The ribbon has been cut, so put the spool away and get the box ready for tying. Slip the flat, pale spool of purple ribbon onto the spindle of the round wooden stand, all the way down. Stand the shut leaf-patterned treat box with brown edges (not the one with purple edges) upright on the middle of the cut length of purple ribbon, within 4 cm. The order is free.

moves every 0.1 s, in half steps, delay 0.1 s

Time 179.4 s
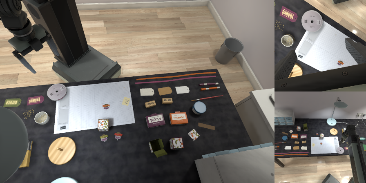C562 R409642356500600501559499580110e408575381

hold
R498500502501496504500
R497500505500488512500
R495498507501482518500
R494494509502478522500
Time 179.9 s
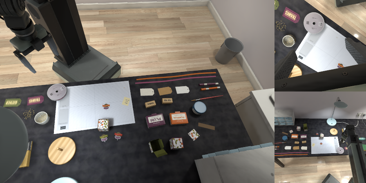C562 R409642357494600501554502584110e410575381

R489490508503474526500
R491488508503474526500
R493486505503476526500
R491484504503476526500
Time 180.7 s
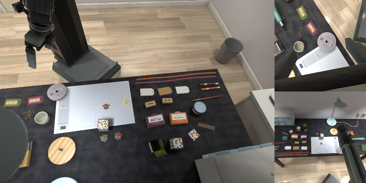C562 R405635360458590496517512598110e427574386

R496468501503476528500
R500464500504478530500
R502462500504478530500
R504458497504478530500
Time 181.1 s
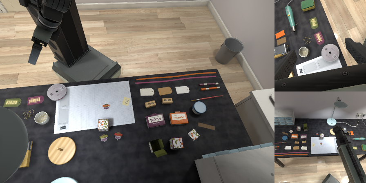C562 R405628360441580490497511599110e436574390

R506456499504480530500
R508456499503482528500
R508458499503482526500
R508460499503486524500
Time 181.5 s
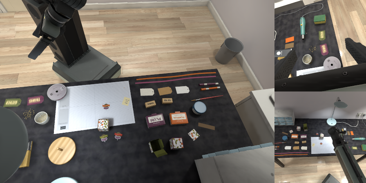C562 R406619359428567482480505598110e444574394

R508464500502488520500
R508470500501490516500
R504480501500494512500
hold
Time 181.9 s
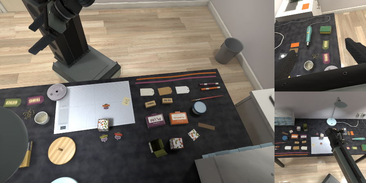C562 R408612359421556476471501596110e450574398

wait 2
R500502500500500500500
R500508500e500508500
R500516500e500516500
R500522500e500524500
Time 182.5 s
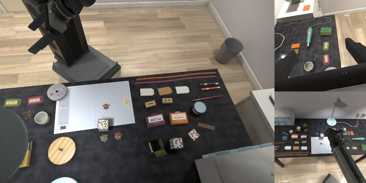C562 R408612359421556476471500596110e451575398

R500528500e500530500
R500536500e500536500
R500544500e500540498
R500550500e498544498
